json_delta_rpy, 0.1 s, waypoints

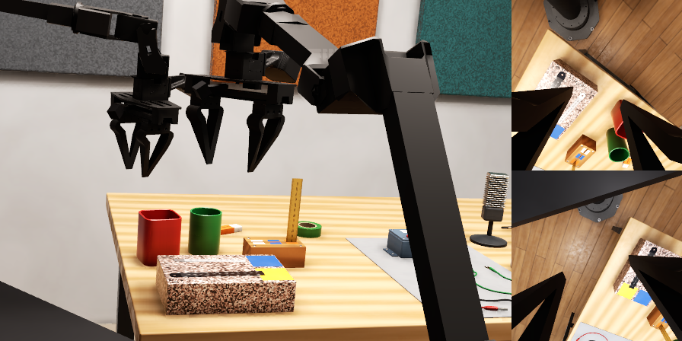R 289 -44 266, -4 -3 -100, 1 100 -3, 66. L 350 180 209, 1 2 -100, 28 96 2, 50. Camera -459 -618 451, 80 57 -21, 59 -80 8

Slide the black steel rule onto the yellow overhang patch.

{"left": {"position": {"x": -1.7, "y": -52.0, "z": -83.0}, "rotation": {"roll": 1.5, "pitch": 4.2, "yaw": -18.0}, "grip": 0.70}}
